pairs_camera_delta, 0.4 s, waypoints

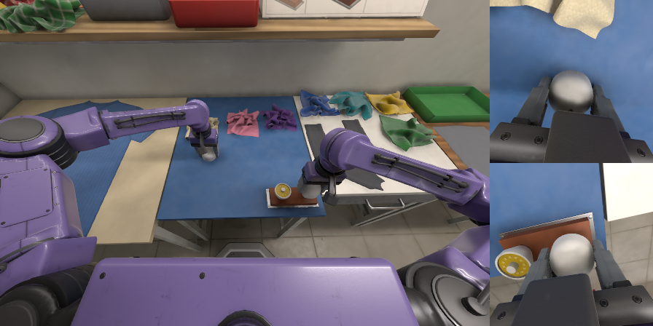R 214 80 528, 0 53 85, 100 2 -1, 59. L -150 -40 681, 0 54 84, 100 1 -1, 58. Base. Head 0 57. Camera 567, 0 -54 -84

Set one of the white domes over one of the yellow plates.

R: position x=+0 y=+5 z=+8 rotation rx=-0.3 ry=-0.1 rz=+0.0 grip=-6 | L: position x=+0 y=-1 z=+1 rotation rx=+0.0 ry=+0.0 rz=+0.0 grip=-5 | base forward=+0 left=+0 turn_left=+0.0 | head pan=+0.1 tilt=+0.0
